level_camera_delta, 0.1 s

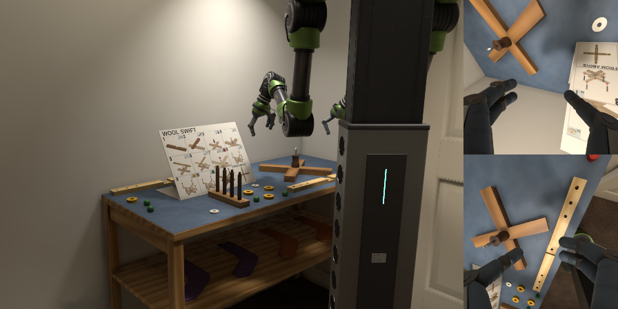R 496 351 2035, -14 99 10, 87 17 -46, 51, tips 0 -34 134, 12 34 136, -12 34 136. L 137 310 1957, 5 88 48, -81 31 -50, 74, tips 0 46 145, 12 -45 147, -12 -45 146. Base. Camera 1351, 0 21 98, 100 0 0

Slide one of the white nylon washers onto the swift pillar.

R507467479509483489494t500504498i500496498m500497498 L469479465508491503501t500500500i500500500m500500500 B500500500
